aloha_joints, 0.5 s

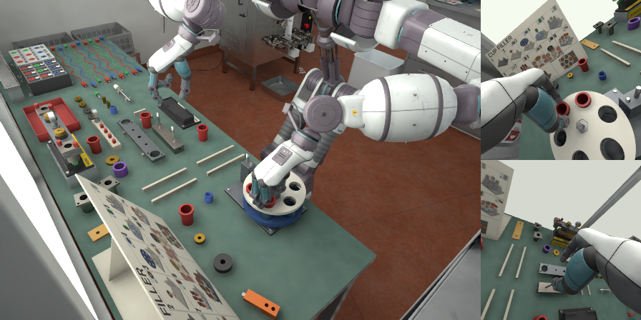R joints 121 30 -93 119 60 -99 106, 660 -1 225, 0 0 -100, 94 -34 0, 27, tips 21 25 153, 22 92 155, 9 54 93. L joints 112 83 -99 126 52 -57 56, 613 388 100, -1 1 -100, -100 -1 1, 19, tips 22 -30 153, 23 -83 154, 9 -56 79. Torso joints 468. Base. Camera 1019 753 710, -48 -57 -67, -78 62 3
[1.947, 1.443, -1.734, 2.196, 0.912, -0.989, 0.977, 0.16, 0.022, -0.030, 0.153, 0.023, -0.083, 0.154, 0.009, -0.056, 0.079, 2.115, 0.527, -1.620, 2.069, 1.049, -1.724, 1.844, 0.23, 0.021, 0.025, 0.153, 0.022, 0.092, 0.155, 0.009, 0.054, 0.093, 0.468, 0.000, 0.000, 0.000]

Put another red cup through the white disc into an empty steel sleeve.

[1.950, 1.444, -1.729, 2.197, 0.918, -0.994, 0.974, 0.19, 0.022, -0.028, 0.153, 0.022, -0.086, 0.155, 0.009, -0.056, 0.079, 2.115, 0.528, -1.620, 2.069, 1.049, -1.724, 1.845, 0.23, 0.022, 0.025, 0.153, 0.022, 0.092, 0.155, 0.009, 0.054, 0.093, 0.468, 0.000, 0.000, 0.000]
